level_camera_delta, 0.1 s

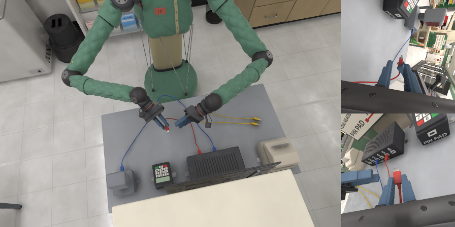R -81 1115 442, 61 53 -59, -79 48 -39, 16. L -9 1094 439, -80 50 -35, -51 -86 -4, 25. Base. Camera 2096, -4 91 42, 100 5 0

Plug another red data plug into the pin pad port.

R498502493500502504484 L536499508492512491500 B500500500
